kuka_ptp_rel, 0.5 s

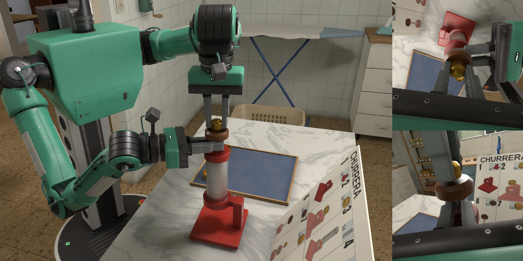R joints 36 1 -11 101 59 -59 148, 704 -14 252, 56 83 -3, 83 -56 1, 11. L joints 105 3 -84 52 -83 104 -1, 703 -15 309, 0 0 -100, -79 -62 0, 24. Torso joints 563. Base. Camera 1165 -476 633, -67 58 -47, 67 74 -3

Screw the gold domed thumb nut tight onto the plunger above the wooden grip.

R: GRIP(0.0)
L: PTP_REL {A1 -0.70, A2 0.10, A3 1.49, A4 0.26, A5 -1.37, A6 0.49, A7 -58.10}
L: GRIP(0.8)
